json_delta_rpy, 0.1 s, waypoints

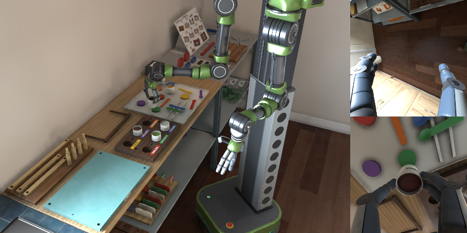R 416 -441 100, -1 0 -100, -33 94 0, 45, tips 0 -31 145, 12 31 146, -12 31 146. L 386 358 166, 50 24 -83, -69 -46 -55, 126, tips 0 75 145, 12 -74 147, -12 -74 147. Base. Camera 1135 1395 1305, -36 -75 -56, -90 43 0

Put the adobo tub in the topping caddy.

{"right": {"position": {"x": 42.0, "y": 60.2, "z": 5.2}, "rotation": {"roll": 0.4, "pitch": -0.1, "yaw": 11.5}, "grip": 0.24, "thumb": {"thumb_x": 0.0, "thumb_y": 9.4, "thumb_z": -2.4}, "index": {"index_x": 0.0, "index_y": -8.7, "index_z": -1.8}, "middle": {"middle_x": 0.0, "middle_y": -8.7, "middle_z": -1.8}}, "left": {"position": {"x": -0.4, "y": -0.2, "z": 0.2}}, "base": {"forward": 0.0, "left": -0.1, "turn_left": 0.0}}
